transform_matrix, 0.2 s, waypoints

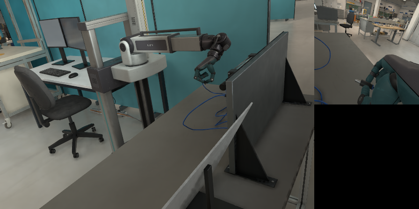R 701 -128 148, 31 -36 -88, -63 -77 9, 0, tips 18 36 104, 19 58 104, 7 32 72, -8 28 66, -17 31 57. Base. Camera 1387 -1028 592, -69 59 -42, 69 70 -15
matrix: 0.711 -0.630 0.313 0.701 -0.525 -0.771 -0.360 -0.128 0.468 0.091 -0.879 0.148; gripper: 0.000; thumb: 0.018 0.036 0.104; index: 0.019 0.058 0.104; middle: 0.007 0.032 0.072; ring: -0.008 0.028 0.066; little: -0.017 0.031 0.057
base: 0.000 0.000 0.000

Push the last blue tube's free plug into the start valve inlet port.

matrix: 0.788 -0.501 0.358 0.714 -0.395 -0.858 -0.329 -0.097 0.471 0.119 -0.874 0.188; thumb: 0.018 0.043 0.100; index: 0.020 0.051 0.099; middle: 0.007 0.033 0.071; ring: -0.008 0.028 0.064
